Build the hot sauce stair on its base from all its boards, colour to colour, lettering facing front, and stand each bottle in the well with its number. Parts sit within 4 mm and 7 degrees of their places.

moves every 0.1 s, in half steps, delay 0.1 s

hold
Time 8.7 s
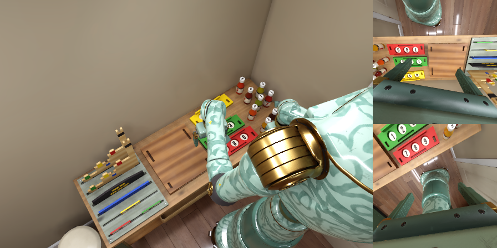C561 R591782393499600501594500535110e648708351 L521771384500600500406500465110e526706313

Re507500509
Re514500521
Re518500528
hold
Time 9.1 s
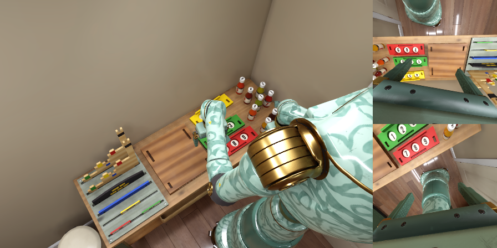C561 R590782392500600501594500535110e650708355 L521771384500600500406500465110e526706313

hold
hold
B500501501
B503507505
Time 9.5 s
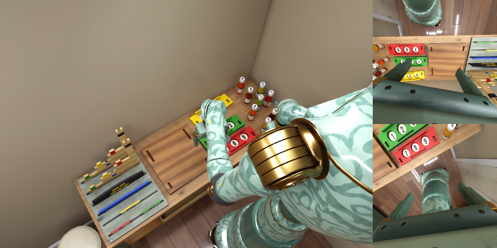C561 R590782392499600501594500535110e650708355 L521771384500600500406500465110e526706313

B507518512
B512530520
L489502499 B515541527
B518549532
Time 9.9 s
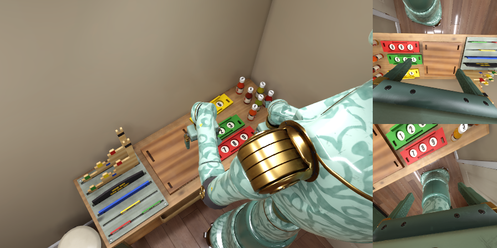C561 R574782392499600501591501540110e635708358 L505771380499600500408499460110e514706309

B520554536
B520555537
B520555537
R504498499 B519551534
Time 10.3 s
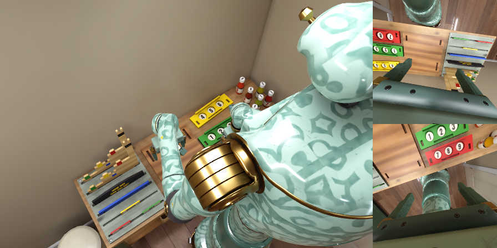C561 R540782387499600501586500550110e605708361 L473771368500600500413500450110e490706298

B516544530
B513535524
B510525517
B505513508
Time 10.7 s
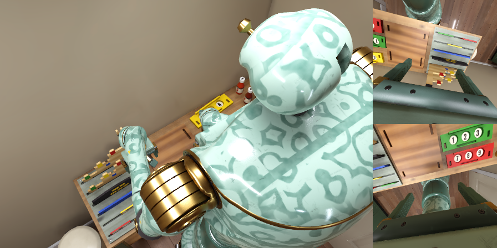C561 R517782382500600501582500557110e585708360 L451771357500600500417500444110e475706289

hold
hold
hold
hold
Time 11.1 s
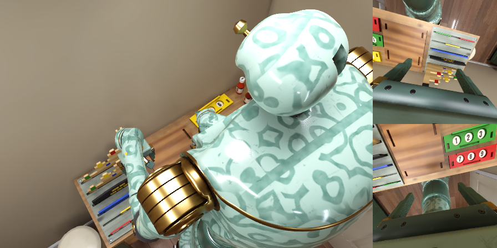C561 R518782382499600501582500557110e584708360 L452771357500600500418500443110e474706289

hold
R510474514 L492474494500514500493
R530446531 L489446491500530500487
R540428538 L490436488500536500500
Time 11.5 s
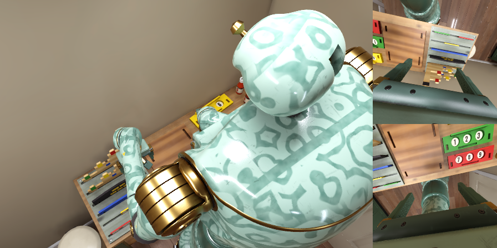C561 R520776385499600501582500557110e587709360 L450765356500600500412500453097e472706287

R541420542 L488436487500536500493
R540418547 L486436487500534500500
R539418547 L482436488500534500493
R540418547e503500497 L484436488500536500500
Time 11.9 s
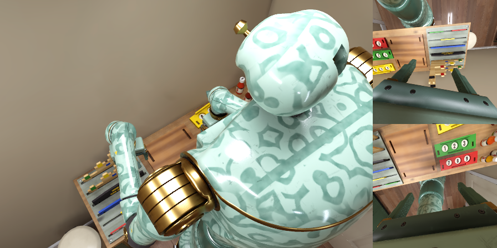C561 R529758395499600501582501557110e592709358 L447751353500600501403500478083e468705284

R542418546500500500497e493500496 L486436487498536501493
R542416546e474500489 L487436489498534501500
R537422543499500498500e456498485 L487442489500532500500e457480494
R522452527e484498511 L491466492500520500500e462482492
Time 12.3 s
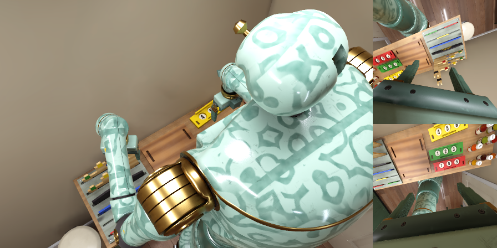C561 R538740405498600501582501557107e588709356 L444737351499600501400499504076e461702283

R507484509e530498546 L495490497e483492499
Re555496568 Le497500503
Re559488577
R502500501e557478583
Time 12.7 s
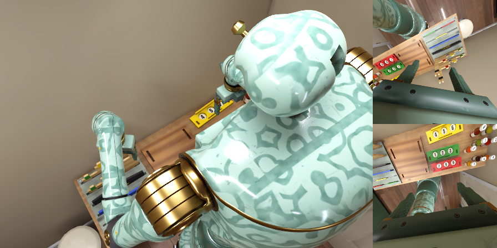C561 R539739406499600501582500557107e597708369 L444736351499600500400499507076e459701283

Re554470586
Re548464586 L499500498
Re541458584
R502498499e533454580
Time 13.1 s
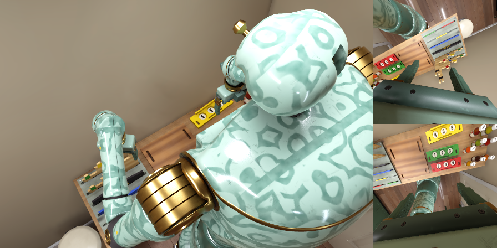C561 R538739406500600501582500557107e607700388 L443736351499600500400499507076e459701283

Re526450576
R503496503e519446574 L500496500500502500494
R516468518e524438570 L494474495500514500500e462478492
R531434537 L488450489500528500493e422454483
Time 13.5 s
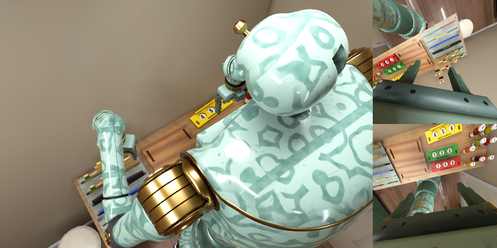C561 R541736408500600501582500557107e613688404 L443734350499600500401499511070e455699282

R538416545 L485436485500534500500e409436480
R540414545 L486434487499536498493e414430483
R542416546 L486434487499536498500e421426487
R542416546500502500497 L486436487500536500493e437432489
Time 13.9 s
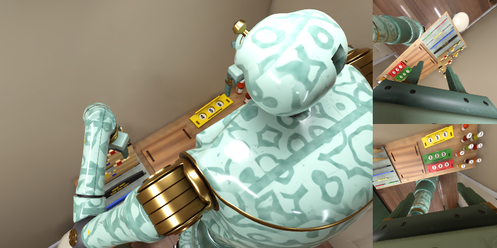C561 R549718417499600501582500557107e621675413 L440720348499600501407499537056e437685278

R540416547 L486436487500536500500e454444492
R540416547 L486434487499536498493e459444493
R540418547 L486434487499534498500
R539422543498500501500 L486436487500534500494
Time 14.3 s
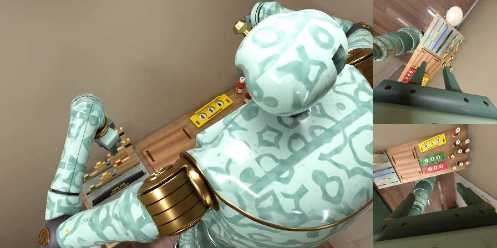C561 R558699428499600501582500557104e629660417 L437705345500600501420499561042e427672276

R533434536 L486438487500536500500e471444492
R527446530 L486438487500534500500e471438492
R515468516 L487444489500530500500e477448492
R506490505 L489456491500524500500e484458496
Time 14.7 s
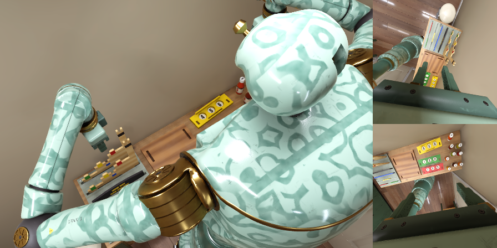C561 R564688434499600500582501557104e633652418 L434692343500600501438499579036e422660275

L494474495500514500500
hold
hold
hold
hold
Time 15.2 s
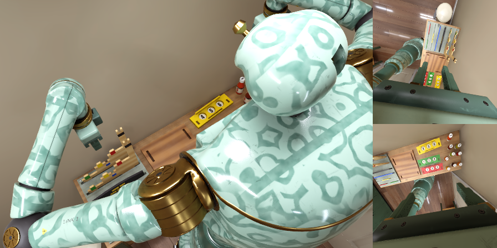C561 R564688434499600500582501557104e633651418 L433689342500600501444499583036e421657274

R500504500 L499506498e498496499
R500512500e502500501 L499512498e494494495
R500518500e505500503 L499518498e494498495
R500524500e505508503 L500522500e495508497
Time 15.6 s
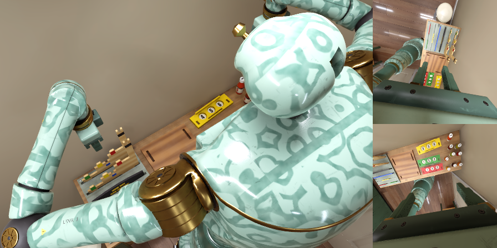C561 R564690434499600500582501557104e634652418 L433691342500600501443499582036e420656273

R502530499e504518501 L500530500e496516499
R502536499e504526501 L500536500e495522497
R499540498e502532501 L500540500e497530497
R499546498e502534501 L501546498e498534499
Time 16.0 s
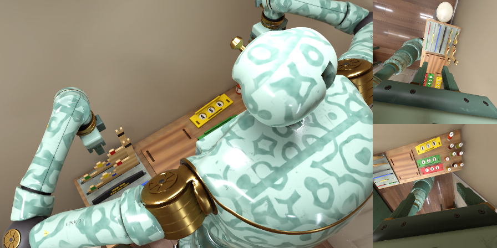C561 R564699434499600500582501557104e634657419 L433699342500600501443499582036e419662273

R500552500e504538499 L501552498e499536496
R502552499e502540499 L500550500e499538498
R502542499e502536499 L500542500e498536501
R500540500e500536500 L500542500e498536501
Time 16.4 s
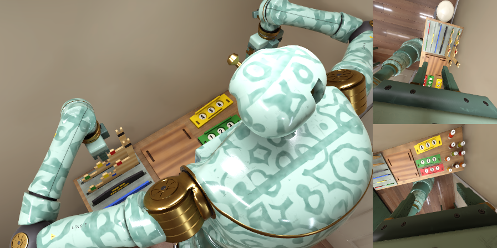C561 R564710434499600500582501557104e635666419 L433710342500600501443499582036e419670272

R500542500e500538500 L499542498e498536499
R500542500e500538500 L499540498e498536501
R500540500e500538500 L502540499e498536501
R499538498e500536500 L502540499e498536501
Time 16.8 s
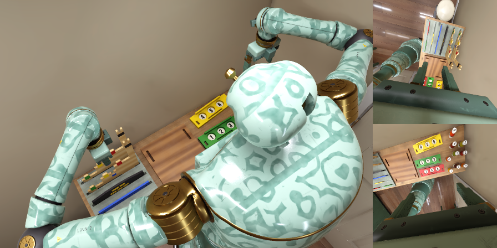C561 R564719434499600500582501557104e635674419 L433720342500600501443499582036e418678272

R501540498e500536500 L500540500e498536501
R502540499e500538500 L500540500e498536501
R500542500e500540500 L500542500e498538501
R500540500e501538502 L499540498e498538501
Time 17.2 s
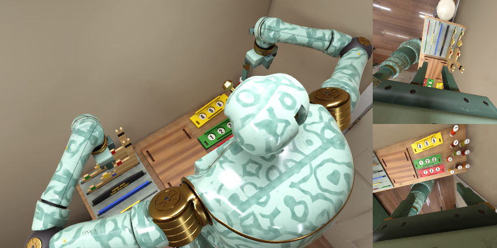C561 R564728434499600500582501557104e635683419 L433729342500600501443499582036e418686272

R500542500e501540502 L499542498499500498500e498540501
R500544500e501542502 L502544499e498540501
R500546500e501542502 L500546500e498542501
R502542499e501542502 L500542500e498540501
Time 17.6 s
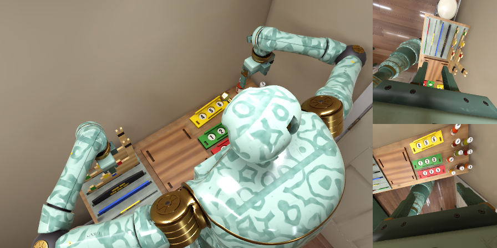C561 R564738434499600500582501557104e635692419 L433739342500600501443499582036e418695272

R502542499e501542502 L502542499e498540501
R500544500e501542502 L502544499e498542501
R499546498e501542502 L500546500e498542501
R499544498e501542502 L500546500e498542501
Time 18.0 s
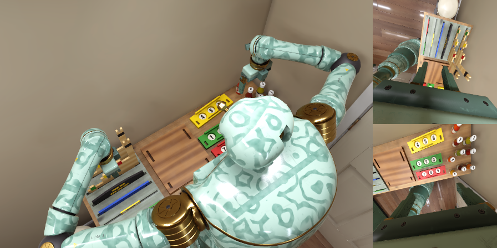C561 R564748434499600500582501557104e635701420 L433749342500600501443499582036e417704272

R500544500e501542502 L499544498e498542501
R500544500e501542502 L499544498e498542501
R500544500e501542502 L500544500e497540503
R500542500e501542502 L500542500e497540503
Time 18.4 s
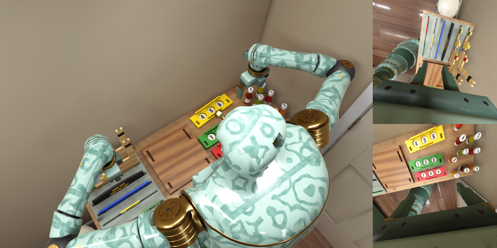C561 R564758434499600500582501557104e636710420 L433759342500600501443499582036e417713272

R502542499e501540502 L500540500e496540501
R502542499e501540502 L500542500e496540501
R500544500e499542504 L502544499e496542501
R499544498e499542504 L502544499e496542501
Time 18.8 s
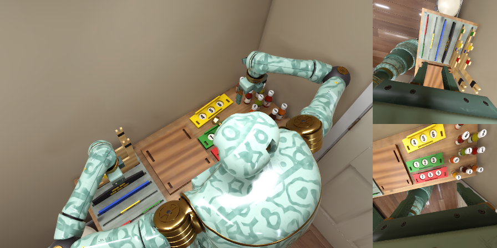C561 R564768434499600500582501557104e636720421 L433768342500600501443499582036e416722272

R499544498e501542504 L499544498e496542501
R500546500e501544504 L499546498e496542501
R500544500e501544504 L500546500e497542503
R500542500e501542504 L500544500e497540503
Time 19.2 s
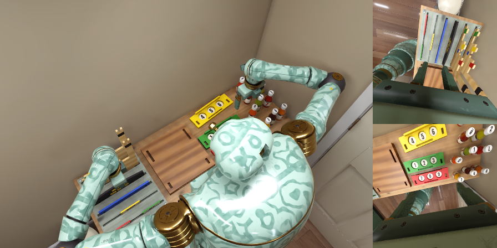C561 R564778434499600500582501557104e636729422 L433779342500600501443499582036e415732272

R502540499e501538504 L502540499e496538501
R502536499e501538504 L501534498e495538504
R500528500e499536504 L499528498e495534504
R500522500e499526504 L500522500e497524503
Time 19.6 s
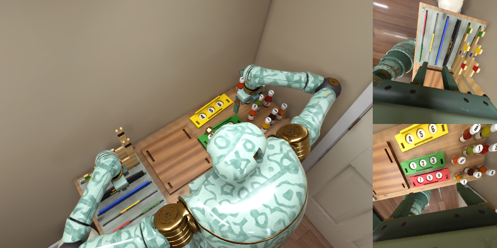C561 R564786434499600500582501557104e636737422 L433786342500600501443499582036e414740272

R499516498e501516502 L500516500e499516502
R501510498e500510500 L501510498
Re500504500
hold
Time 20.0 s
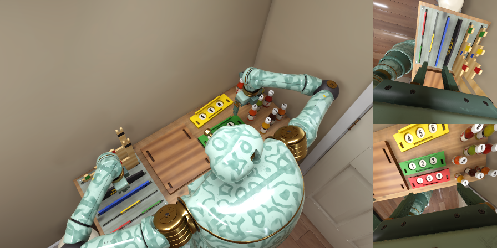C561 R564788434499600500582501557104e636740423 L433789342500600501443499582036e414742272

hold
L497504503
L480522518
L460540534
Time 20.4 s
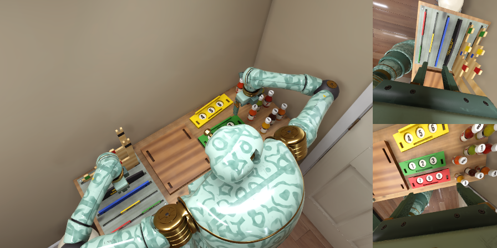C561 R564788434499600500582501557104e636740423 L431791344500600501443499582036e414743274

L446556545
L438564551
L436564554501500502500
L436564554
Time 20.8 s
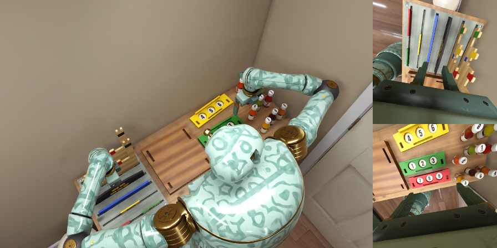C561 R564788434499600500582501557104e636740423 L418804355501600500443500582036e414752282

L438564551
L439562549
L448552544
L460540534
